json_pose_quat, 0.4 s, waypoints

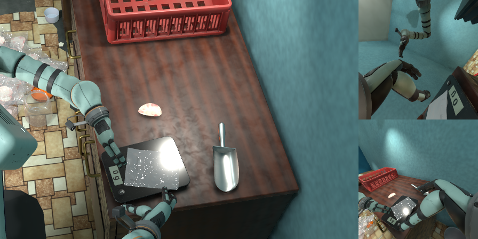R 424 -22 271, -19 76 -61, 97 24 -1, 81, tips 13 -10 103, 18 89 104, 3 90 105. L 404 188 96, 44 -57 -70, -3 76 -64, 40, tips 13 -13 104, 17 -66 105, 4 -66 105. Camera 235 -596 1452, 21 54 -82, 97 -22 11
{"right": {"position": [0.424, -0.022, 0.271], "rotation": [0.349, -0.558, -0.704, -0.266], "gripper": 0.081, "thumb": [0.013, -0.010, 0.103], "index": [0.018, 0.089, 0.104], "middle": [0.003, 0.090, 0.105]}, "left": {"position": [0.404, 0.188, 0.096], "rotation": [0.205, -0.090, 0.917, -0.331], "gripper": 0.040, "thumb": [0.013, -0.013, 0.104], "index": [0.017, -0.066, 0.105], "middle": [0.004, -0.066, 0.105]}}

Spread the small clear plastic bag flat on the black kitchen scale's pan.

{"right": {"rotation": [0.349, -0.558, -0.704, -0.267]}, "left": {"position": [0.432, 0.192, 0.093], "rotation": [0.052, -0.215, 0.936, -0.273], "gripper": 0.041, "index": [0.018, -0.066, 0.106], "middle": [0.003, -0.066, 0.104]}}
